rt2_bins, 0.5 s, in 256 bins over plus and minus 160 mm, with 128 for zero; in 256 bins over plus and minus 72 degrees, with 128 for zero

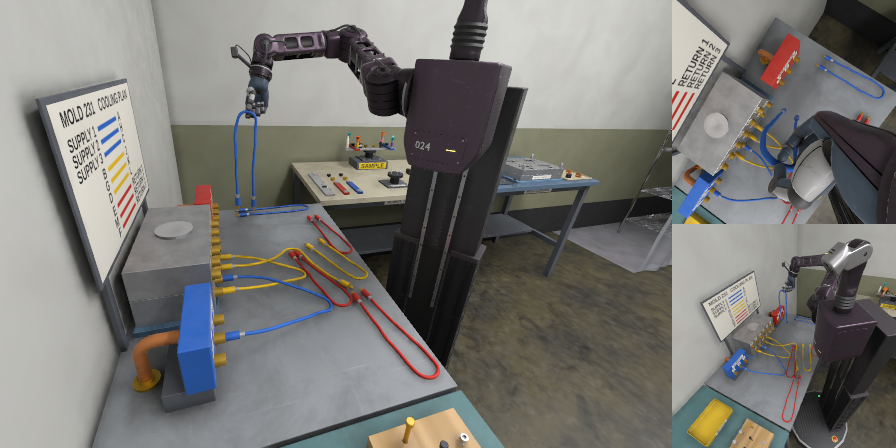R 184 -525 438, 68 52 -52, -27 -48 -83, 1, tips 14 26 91, 16 42 92, 6 38 53, -9 36 47, -18 35 43. Base. Camera 821 202 572, -76 -48 -44, -57 82 7

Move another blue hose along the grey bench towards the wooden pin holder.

0 186 202 142 146 110 135 255 128 128 128 128 128 128 128 128 128 128 128 128 128 128 128 128 128 128
